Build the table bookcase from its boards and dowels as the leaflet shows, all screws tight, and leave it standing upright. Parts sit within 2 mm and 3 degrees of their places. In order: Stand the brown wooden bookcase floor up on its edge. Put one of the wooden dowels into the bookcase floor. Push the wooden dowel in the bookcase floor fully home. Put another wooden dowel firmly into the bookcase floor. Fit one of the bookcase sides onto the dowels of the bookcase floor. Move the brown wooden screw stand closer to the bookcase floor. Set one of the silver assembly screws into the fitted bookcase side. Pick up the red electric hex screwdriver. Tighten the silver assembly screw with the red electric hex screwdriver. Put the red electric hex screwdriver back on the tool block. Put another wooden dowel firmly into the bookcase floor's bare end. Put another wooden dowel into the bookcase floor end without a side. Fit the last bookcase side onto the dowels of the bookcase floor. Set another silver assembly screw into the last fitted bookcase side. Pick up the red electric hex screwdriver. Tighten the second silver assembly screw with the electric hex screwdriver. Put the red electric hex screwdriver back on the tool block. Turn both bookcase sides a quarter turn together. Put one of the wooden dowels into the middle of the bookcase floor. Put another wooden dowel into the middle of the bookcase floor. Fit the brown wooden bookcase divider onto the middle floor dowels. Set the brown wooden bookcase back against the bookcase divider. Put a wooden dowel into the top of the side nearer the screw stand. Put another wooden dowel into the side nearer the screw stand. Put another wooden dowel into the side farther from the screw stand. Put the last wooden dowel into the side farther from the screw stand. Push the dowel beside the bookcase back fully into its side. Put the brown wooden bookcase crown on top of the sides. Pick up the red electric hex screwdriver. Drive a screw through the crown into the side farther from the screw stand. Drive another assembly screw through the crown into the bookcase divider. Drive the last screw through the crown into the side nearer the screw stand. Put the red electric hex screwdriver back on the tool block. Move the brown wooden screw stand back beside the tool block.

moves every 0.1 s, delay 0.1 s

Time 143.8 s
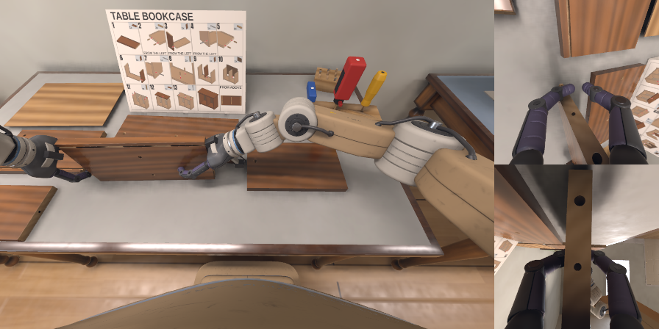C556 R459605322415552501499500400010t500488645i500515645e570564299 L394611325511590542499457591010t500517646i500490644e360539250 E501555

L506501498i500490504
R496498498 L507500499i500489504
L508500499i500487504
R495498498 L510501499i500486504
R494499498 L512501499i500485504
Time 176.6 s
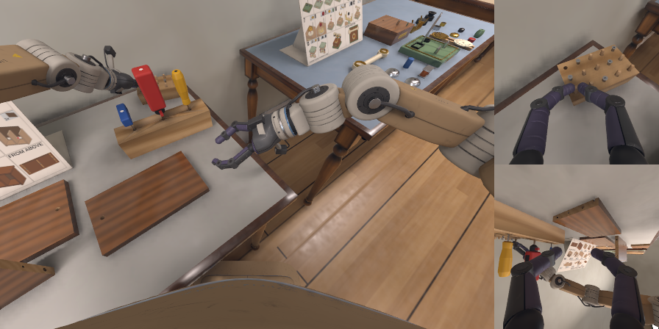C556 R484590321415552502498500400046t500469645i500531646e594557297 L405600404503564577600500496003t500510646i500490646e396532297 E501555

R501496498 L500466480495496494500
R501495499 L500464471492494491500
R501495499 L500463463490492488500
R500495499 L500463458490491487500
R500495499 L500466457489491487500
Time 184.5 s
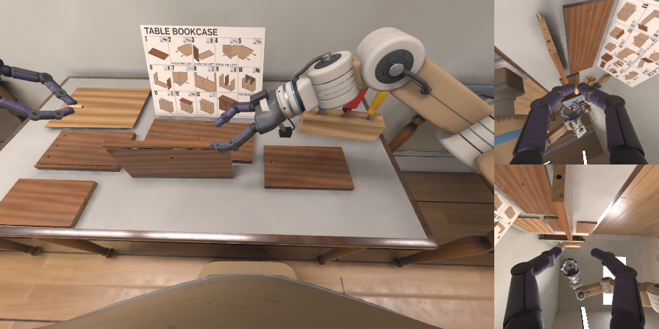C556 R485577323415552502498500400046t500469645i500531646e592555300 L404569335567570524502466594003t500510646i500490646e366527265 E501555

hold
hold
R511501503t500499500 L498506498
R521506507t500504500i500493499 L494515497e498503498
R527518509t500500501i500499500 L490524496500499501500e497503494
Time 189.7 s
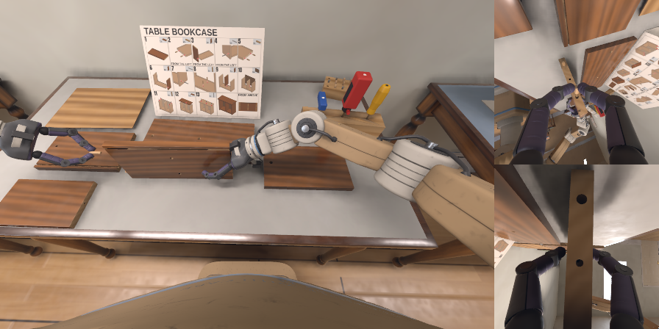C556 R472620331415553501499500400030t500476646i500523647e574573296 L393605332565572525501466594003t500510646i500490646e363537260 E501555

Rt500505500i500495500
Rt500505500i500495500
Rt500505500i500495500
Rt500505500i500495500
Rt500505500i500494500
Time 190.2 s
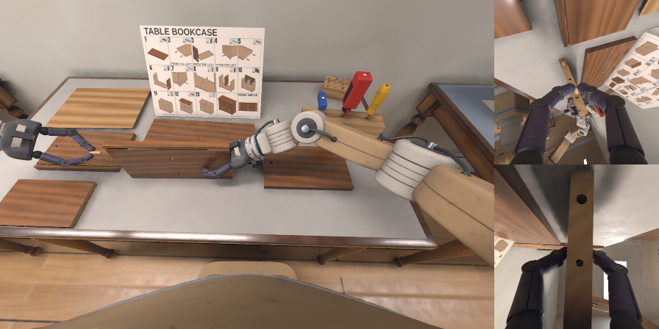C556 R472620331415553501499500400017t500484646i500517647e574573296 L393605332565572525501466594003t500510646i500490646e363537260 E501555

Rt500507497i500488495
Rt500522489i500467481
Rt500534477i500452462
R501498499t500537473i500449456
Rt500538473i500449456 L501498499500500501500
Rt500537474
hold
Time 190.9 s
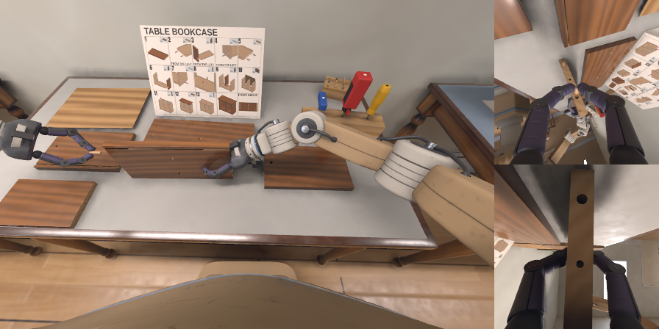C556 R472620331415553501499500400011t500487645i500514646e574573296 L393605332564572525502466594003t500510646i500490646e363537260 E501555

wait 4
R502497499
hold
hold
hold
L507498498
L513498498500499501500
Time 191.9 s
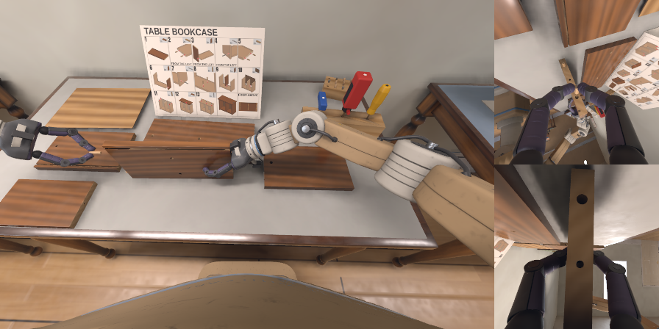C556 R472620331415553501499500400011t500487645i500514646e575573296 L394605332564572525502466594003t500510646i500490646e363537260 E501555

L515498497
L514498497500499501500
L511498499500500501500
L509498499
L507498499
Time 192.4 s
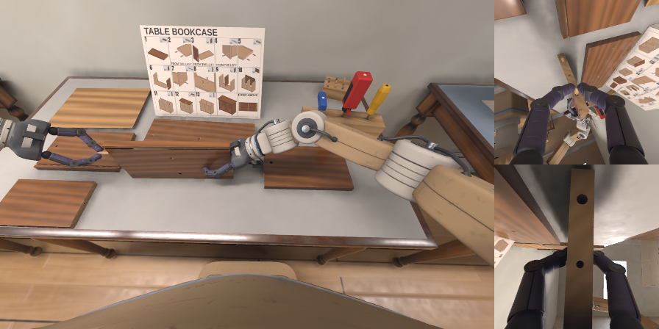C556 R472620331415553501499500400011t500487645i500514646e575573296 L400605331563574525501466594003t500510646i500490646e362538258 E501555

L506498498
hold
hold
hold
L502498499t500489495i500516493
Lt500483491i500524487
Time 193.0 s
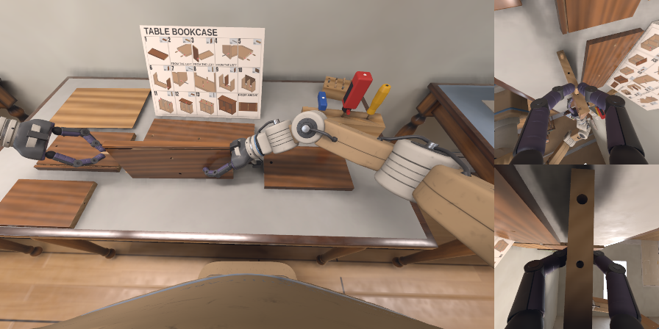C556 R472620331415553501499500400011t500487645i500514646e575573296 L401605331563573525501466594002t500509646i500490646e362538258 E501555

L503498499t500481490i500526485
L504499499i500526485
L504498499501500500500
L504498499
L504498499
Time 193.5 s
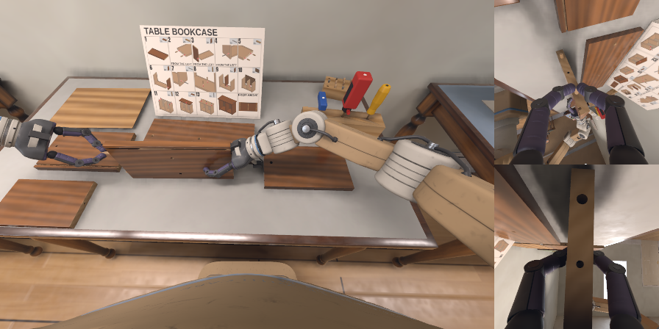C556 R472620331415553501499500400011t500487645i500514646e575573296 L402605331563573526501465594001t500508645i500491646e362538257 E501555

L505498499500500501500
hold
R501498499500500500500 L501498499
hold
hold
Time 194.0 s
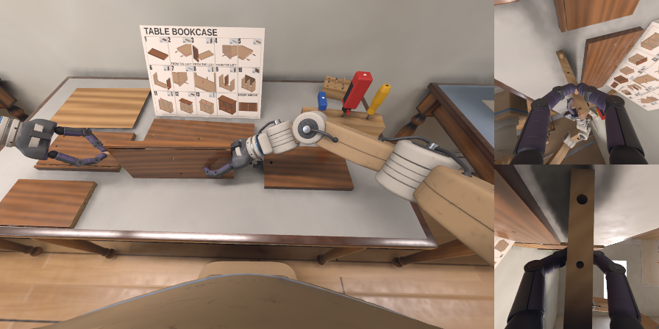C556 R472620331415552501499500400011t500487645i500514646e575573295 L402605331562574526502466594000t500508645i500491646e362538258 E501555

hold
L502499498
Lt500488494i500519491
R500498499
L500501499t500489494i500520489
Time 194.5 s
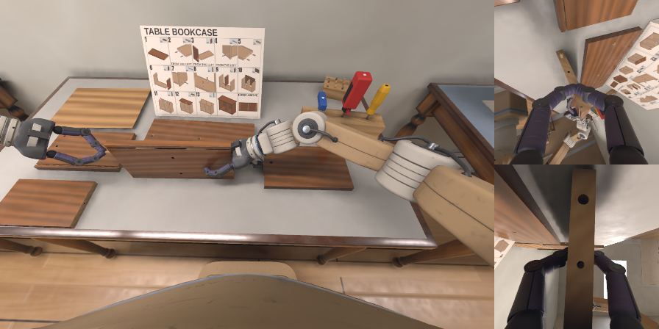C556 R472620331415552501499500400011t500487645i500514646e575573296 L402604332562574526501465594000t500504643i500495644e362538258 E501555

L498501499t500490495i500518490
L493502499t500489494i500519489
L490501498500500500500t500488494i500520489
L491499499t500490495i500517491
L494498499t500502503i500499502
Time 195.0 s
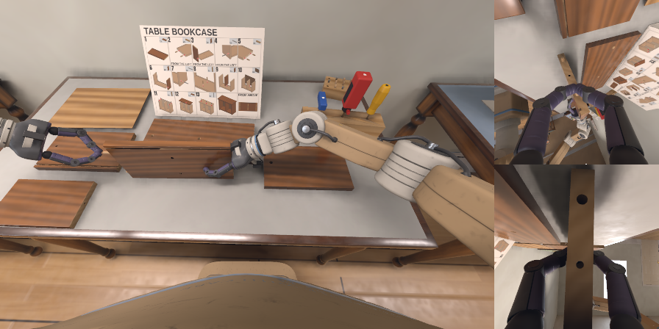C556 R472620331415552501499500400011t500487645i500514646e575573295 L398605331563573526502465594000t500504644i500495645e362538258 E501555

L497498498t500500503i500501502
Lt500501500i500502499
L501498499t500490495i500516492
Lt500483490i500527485
R501498499500500500500 L501498499t500481490i500528484
L499498498500500501500t500490494i500517490
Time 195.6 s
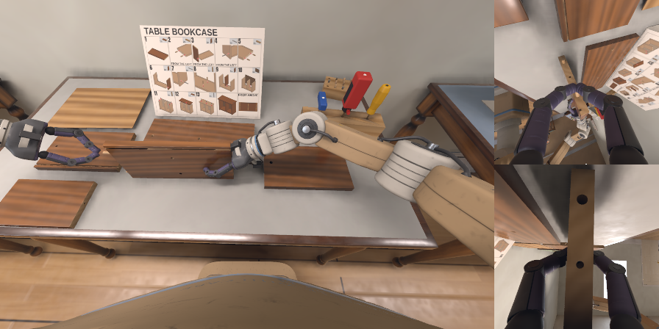C556 R472620331415552501499500400011t500487645i500514646e575573295 L397605331563574526502465594000t500505645i500495646e362538258 E501555

L498498499500499502500t500504499i500500498
L499498500500498504500t500513501i500488501
L501497501500498506500t500512501i500487501
L503496501500497508500
L504497502500496510500
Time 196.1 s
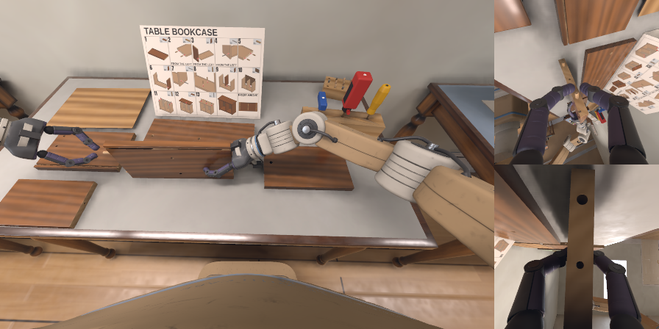C556 R472620331415552501499500400011t500487645i500514646e575573295 L396604332557578528501466594015t500517646i500485646e362537257 E501555

L504497502500496512500i500499500
L504496503500496513500t500499500
L504496503500495513500
L504496503501495514500i500501500
L503496503501495513500t500499500
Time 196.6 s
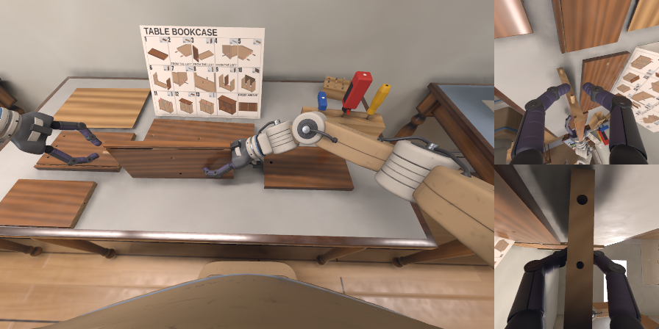C556 R472620331415552501499500400011t500487645i500514646e575573295 L397604334535588532501466594018t500518646i500482646e363535259 E501555

L503496503500496511500i500501500
L503497502500496510500
L504498501500497509500
L505498501500498507500
L505497500500498505500
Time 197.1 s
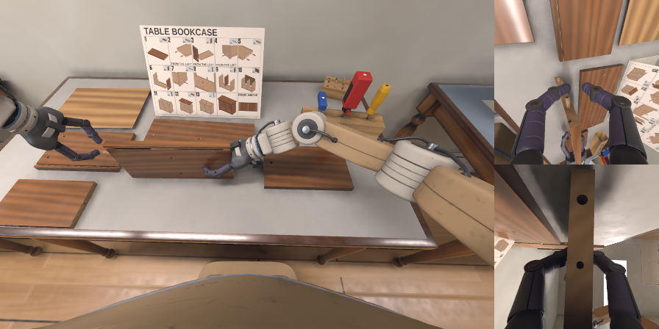C556 R472620331415552501499500400011t500487645i500514646e575573295 L398603336516593534501466594017t500517646i500483646e365533264 E501555

L507498499
L508498499
hold
hold
hold
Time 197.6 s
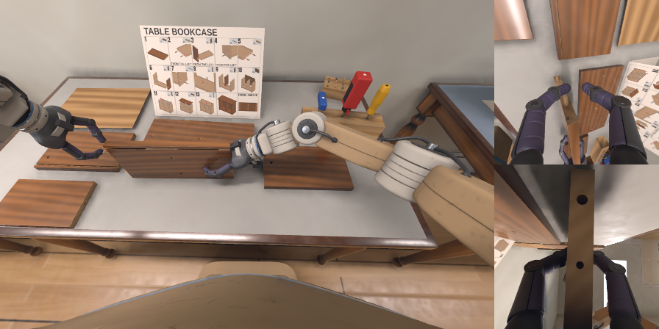C556 R472620331415552501499500400011t500487645i500514646e575573295 L400603336513593534501466594017t500517646i500483646e366533266 E501555

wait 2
L502499499
L503499500
L505499500
R500498499 L506498499
R498498499 L507498498
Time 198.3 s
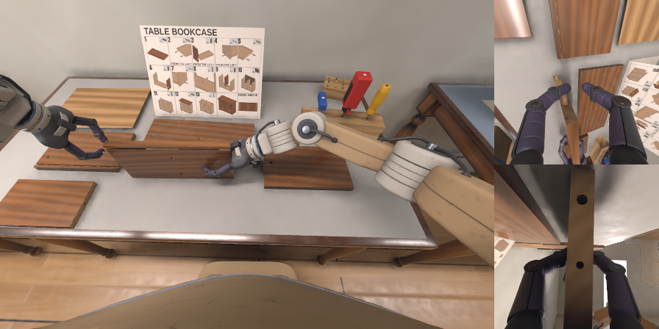C556 R472620331415552501499500400011t500487645i500514646e575573295 L401603336513593534501466594016t500517646i500484646e366533267 E501555

R497498498 L507498499
R497498498 L506498499
L506498499500500500500
Li500499501
hold
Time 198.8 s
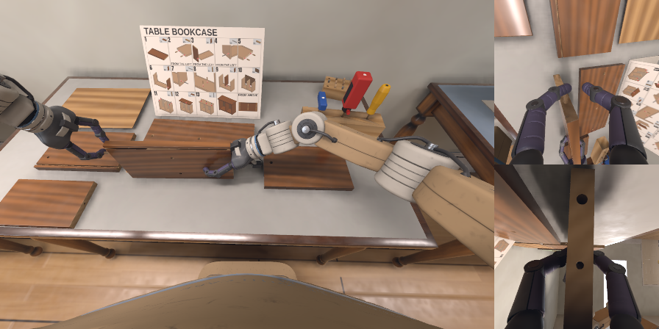C556 R472620331415552501499500400011t500487645i500514646e574573295 L402603336512593534501466594015t500517646i500485646e366533267 E501555

hold
R496498498 L508498500
R494498498 L511498500i500498501
R493498498 L513498499
R492498498 L514498499
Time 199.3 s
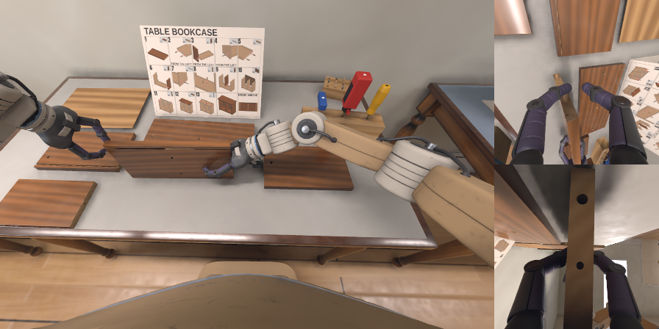C556 R472620331415552501499500400010t500487644i500514646e574573296 L403603336511593534501466594015t500517646i500485646e367533268 E501555

R491498498 L515498500i500497501
R490498498 L517498500
R488498497 L519498500i500496501
R487498497 L520498499
Li500493502
